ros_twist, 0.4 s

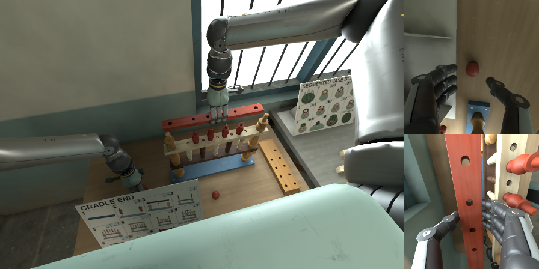R 532 -174 1065, -4 0 -100, -100 1 4, 37, tips 0 -29 144, 23 26 147, 0 26 147, -23 26 147. L 416 214 806, -7 0 -100, 100 0 -7, 55, tips 0 37 145, 23 -35 146, 0 -35 146, -23 -35 146. Base. Head -14 55. Camera 126 -17 1547, 55 -14 -82, -24 -97 0

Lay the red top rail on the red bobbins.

right_twist: {linear: {x: -0.115, y: 0.012, z: 0.186}, angular: {x: 0.00, y: 0.02, z: 0.01}}
right_gripper: {position: 0.022}
right_thumb: {thumb_x: 0.000, thumb_y: 0.000, thumb_z: 0.000}
right_index: {index_x: 0.000, index_y: 0.000, index_z: 0.000}
right_middle: {middle_x: 0.000, middle_y: 0.000, middle_z: 0.000}
right_ring: {ring_x: 0.000, ring_y: 0.000, ring_z: 0.000}
left_twist: {linear: {x: 0.000, y: 0.000, z: 0.000}, angular: {x: 0.00, y: 0.00, z: 0.00}}
left_gripper: {position: 0.054}
left_thumb: {thumb_x: 0.000, thumb_y: 0.000, thumb_z: 0.000}
left_index: {index_x: 0.000, index_y: 0.000, index_z: 0.000}
left_middle: {middle_x: 0.000, middle_y: 0.000, middle_z: 0.000}
left_ring: {ring_x: 0.000, ring_y: 0.000, ring_z: 0.000}
cmd_vel: {linear: {x: 0.000, y: 0.000}, angular: {z: 0.000}}
head: {pan: 0.00, tilt: 0.00}
